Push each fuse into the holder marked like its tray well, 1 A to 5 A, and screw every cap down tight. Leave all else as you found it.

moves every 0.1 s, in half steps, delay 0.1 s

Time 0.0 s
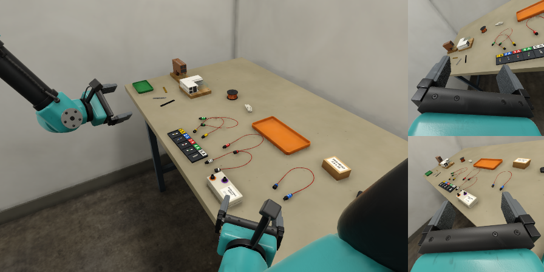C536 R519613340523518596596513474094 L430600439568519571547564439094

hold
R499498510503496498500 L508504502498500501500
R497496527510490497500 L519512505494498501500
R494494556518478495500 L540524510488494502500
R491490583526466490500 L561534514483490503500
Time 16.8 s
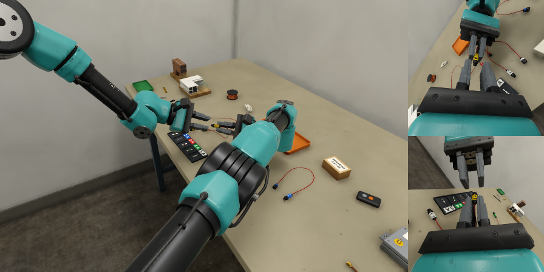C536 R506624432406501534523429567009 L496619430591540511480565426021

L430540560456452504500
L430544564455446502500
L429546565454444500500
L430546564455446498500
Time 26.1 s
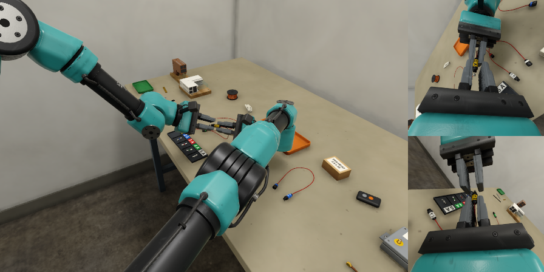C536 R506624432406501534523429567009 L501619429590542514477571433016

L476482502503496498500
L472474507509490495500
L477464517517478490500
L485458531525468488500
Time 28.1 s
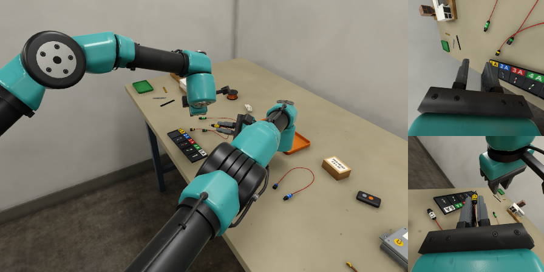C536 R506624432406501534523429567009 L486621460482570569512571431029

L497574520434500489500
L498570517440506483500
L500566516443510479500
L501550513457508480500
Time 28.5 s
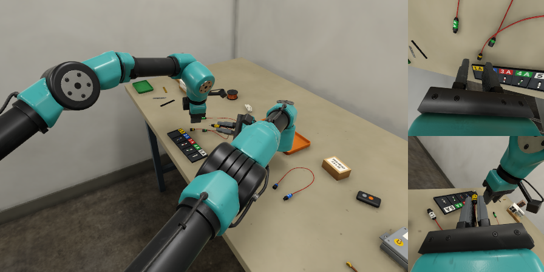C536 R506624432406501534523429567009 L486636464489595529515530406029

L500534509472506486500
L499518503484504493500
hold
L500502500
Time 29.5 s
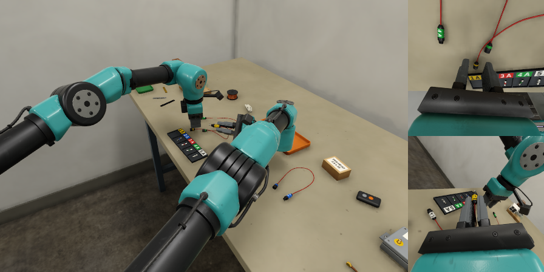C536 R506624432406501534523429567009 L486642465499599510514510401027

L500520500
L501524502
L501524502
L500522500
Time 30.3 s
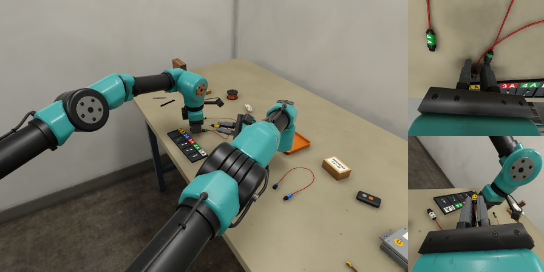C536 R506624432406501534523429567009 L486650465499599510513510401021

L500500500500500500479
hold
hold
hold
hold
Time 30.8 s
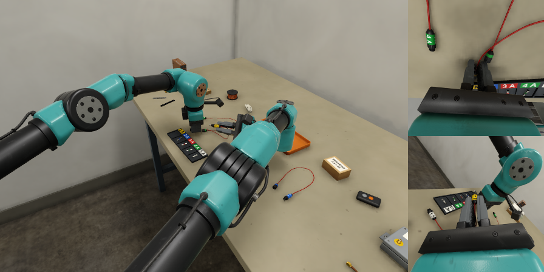C536 R506624432406501534523429567009 L486650465499599510513510401011

hold
hold
hold
hold
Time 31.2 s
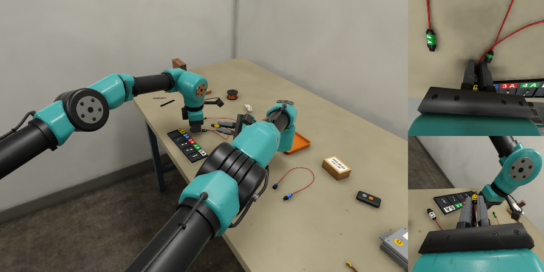C536 R506624432406501534523429567009 L486650465499599510513510401011

hold
hold
hold
hold
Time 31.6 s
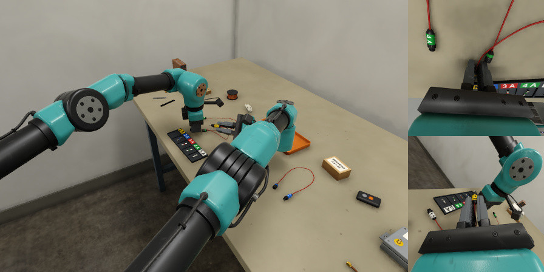C536 R506624432406501534523429567009 L486650465499599510513510401011

hold
hold
hold
hold
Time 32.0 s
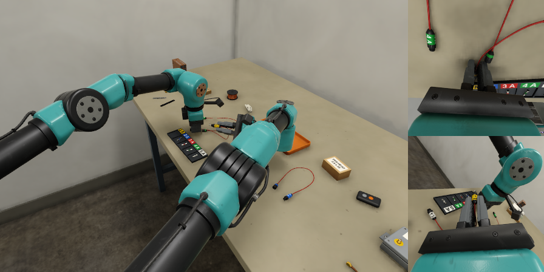C536 R506624432406501534523429567009 L486650465499599510513510401011

hold
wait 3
R500496500507500496500 L500494500
R500492500515500494500 L500484500
R501486502526502490500 L500472496502492499500
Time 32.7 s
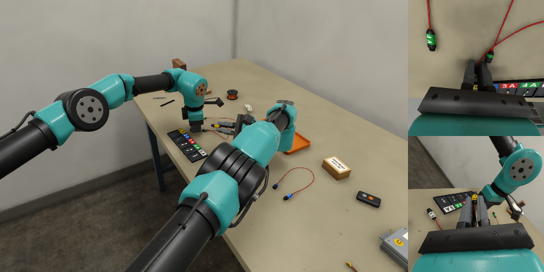C536 R506623432406501534522426564009 L486649465499599510514510401011

R501480502536502487500 L500466491501480497500
R501476502544502485500 L499464487500464496500
R501476502548502483500 L500468479499448494500
R501476502545502482500 L501470477499440494500
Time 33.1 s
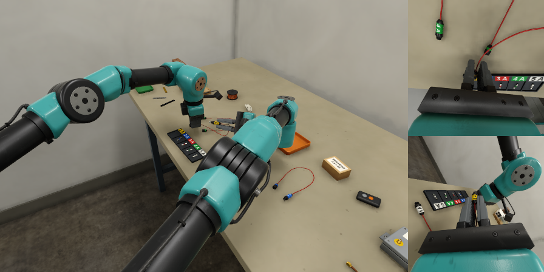C536 R506620433406501535516412544009 L486642464499599511529510405011

R500478500541502484500 L500472475499436494500
R498486501530500488500 L500474475501434493500
R501488502518500492500 L500474475502432492500
L500476475501432493500
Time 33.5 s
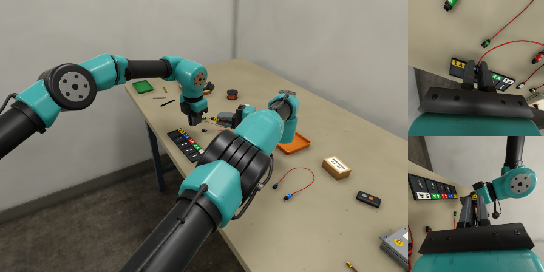C536 R506615433407501536505401515009 L486636458499599510570508429011

R500498500503500501500 L502474474500434491500
L502474474501434490500
L500474475501432490500
L500474475501434490500
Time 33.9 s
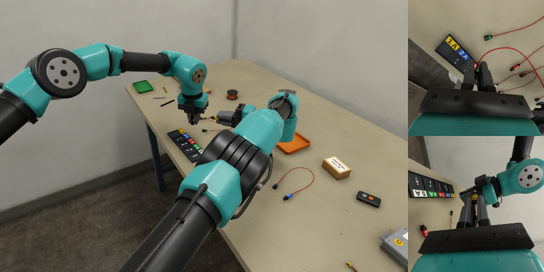C536 R506614433407501536504401511009 L486630452500599511598503480011

L502474474501434490500
L502474474500434488500
L501474477500434488500
L501474477500434488500
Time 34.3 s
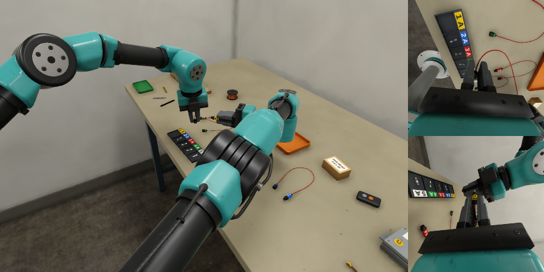C536 R506615433407501536504401511009 L486625447501599513597496524011

L500474475499434487500
L500474475499434487500
L502474476499434487500
L505478476499440487500
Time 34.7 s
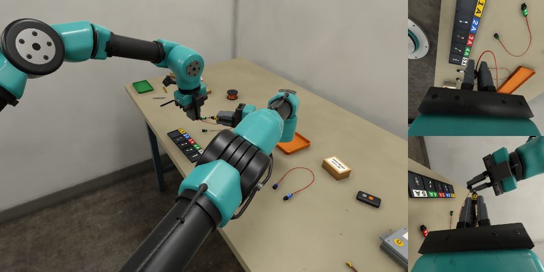C536 R506614433407501536504401511009 L486619442504599514572487568011

L506480478499448489500
L514488481498464492500
L521494484500476496500
L517500490
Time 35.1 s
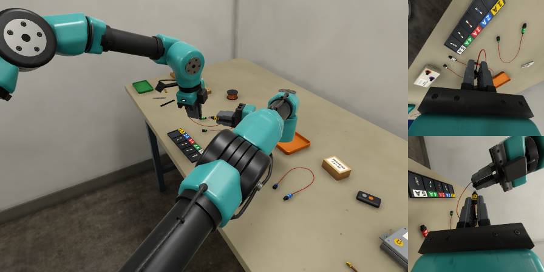C536 R506614433407501536504401511009 L489615436506599516538483591011

L513502495
hold
hold
hold
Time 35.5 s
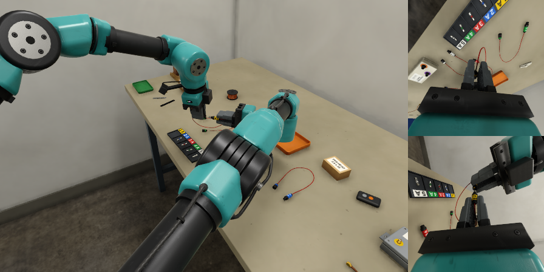C536 R506614433407501536504401511009 L491615435505599516536483592011

hold
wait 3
L505500497498498497500
L509500495499496494500
L512500493
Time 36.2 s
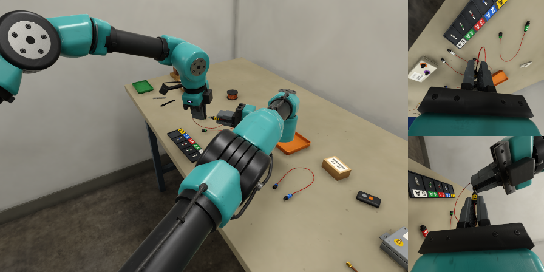C536 R506614433407501536504401511009 L492615435507599516535483592011

L514500492
L517502493
L518500495
L513500495
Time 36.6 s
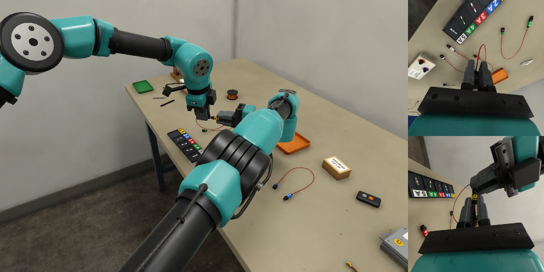C536 R506614433407501536504401511009 L495615434508598516534482592011

L510500497
L505500497499500498500
L503500498
hold
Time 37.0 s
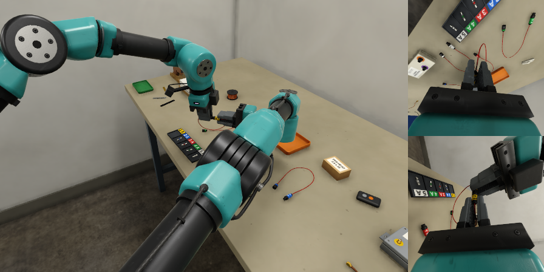C536 R507615433407501536504401511009 L496615433508598516534482593011

R497500502
hold
R497500502497500502500
R497502502474500510500
R496506500447502520500
R495508498424502528500
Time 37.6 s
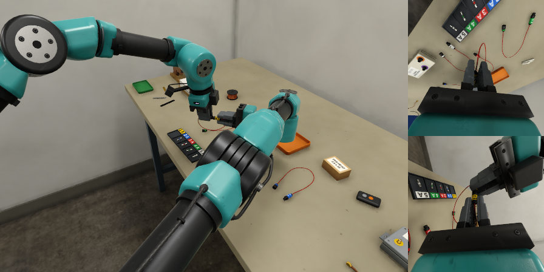C536 R507615433407501536507402520009 L496615433508598516534482593011

R494508497409500535500
R494508497405500535500
R493506495403500536500
R492504493403500536500
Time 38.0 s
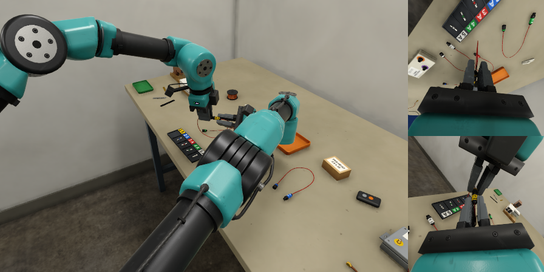C536 R507616432407502536527437573009 L496615433508598516534482593011

R493504492404500537500
R493502492404500537500
R493498492403500536500
R493496492403500536500
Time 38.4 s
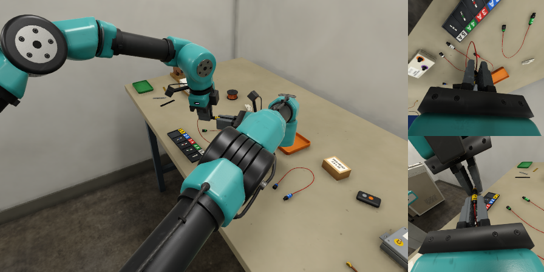C536 R506617430406501535534520592009 L496615433508598516533482593011

R493494492403500536500
R494494494402500538500
R495492496404500537500
R496492497406500536500
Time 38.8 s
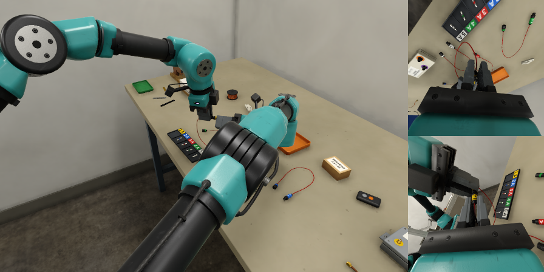C536 R505616428406501534522577559009 L496615433508598516533482593011

R496490497409500535500
R497492499431500527500
R498494501455500518500
R498498501475500509500
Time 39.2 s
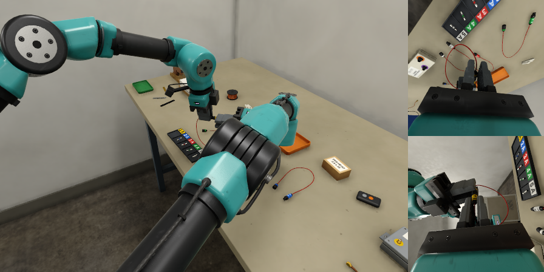C536 R505614427406500534500600500009 L496615433508598516533482593011

hold
hold
R498500501501498502514
hold
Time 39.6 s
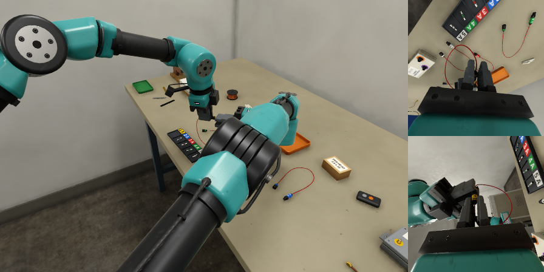C536 R505614427406500534496599490009 L496615433508598516534482593011

R498502501500500500500
hold
R500500500505500497500
R500504500530500488500
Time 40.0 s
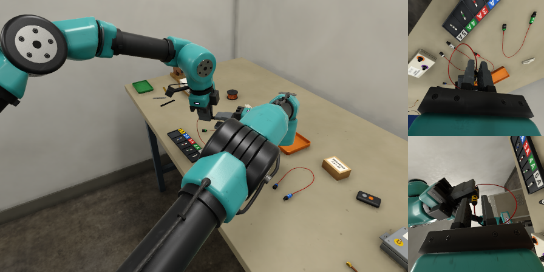C536 R505614427406500534496599490023 L497615433508598516534482593011

R501506502561500478500
R502510503582500470500
R502510503592500464500
R502508503599500463500
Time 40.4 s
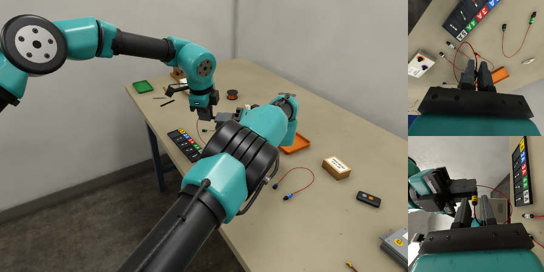C536 R505615428406500534511595530023 L497615433508598516534482593011

R503506505600500462500
R503506510599500463500
R503504510600500462500
R503504510599500463500
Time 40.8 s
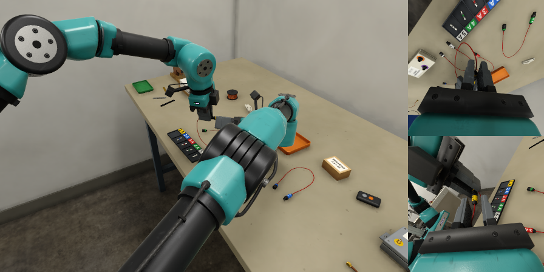C536 R505617429406501534533533589023 L497615433508598516534482593011

R505500509599500463500
R503498510599500463500
R503496510599500463500
R502494508599500463500
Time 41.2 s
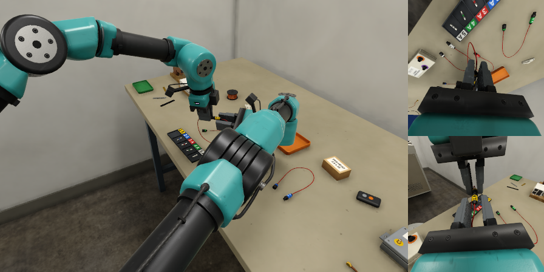C536 R506617431406501535532464587023 L497615433508598516534482593011

R502492508599500463500
R501490506600500462500
R502490503600500462500
R501488502600500462500
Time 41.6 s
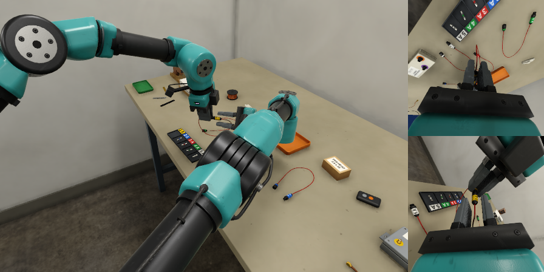C536 R507615433407501536513408536023 L497615433508598516534482593011

R500490500598500462500
R498490497594500464500
R499490494595500465500
R497492495593500466500
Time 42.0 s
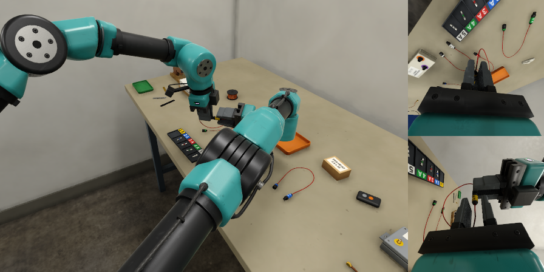C536 R507613433407500536485408463023 L497615433508598516534482593011

R499494494594500464500
R498494492596500463500
R497496490597500464500
R495498491595500465500
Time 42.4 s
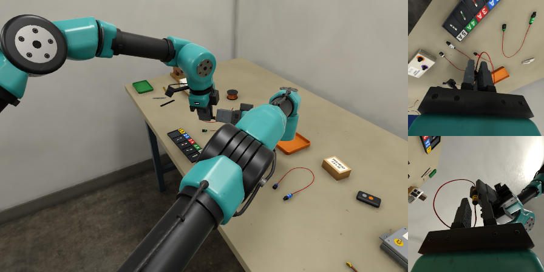C536 R506611431407499536467461414023 L497615433508598516534482593011

R495502491591500465500
R497502490591500465500
R497504490592500464500
R498504492591500465500
